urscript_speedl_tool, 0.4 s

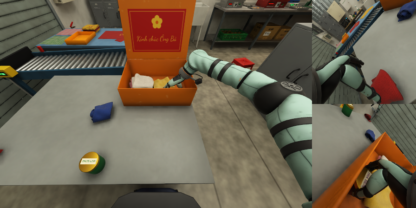R 98 415 423, 9 100 0, -100 9 0, 56, tips 13 7 104, 18 75 105, 4 76 105. L -674 335 85, 0 100 0, 4 0 -100, 81, tips 13 11 103, 18 -89 104, 3 -90 105. Base. Head 0 36. Camera 473, 0 77 64, 100 0 0

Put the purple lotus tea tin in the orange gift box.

speedl(in_tool([0.000, 0.000, 0.006, 0.00, 0.00, 0.00]), a=5) # right
rq_move(67) # right
set_thumb([-0.002, -0.032, 0.001]) # right
set_index([0.001, 0.020, 0.000]) # right
set_middle([-0.001, 0.022, 0.001]) # right
speedl(in_tool([0.000, 0.000, 0.000, 0.00, 0.00, 0.00]), a=5) # left
rq_move(0) # left
set_thumb([0.000, 0.000, 0.000]) # left
set_index([0.000, 0.000, 0.000]) # left
set_middle([0.000, 0.000, 0.000]) # left
set_base([0.000, 0.000, 0.000])
set_head([0.00, 0.00])
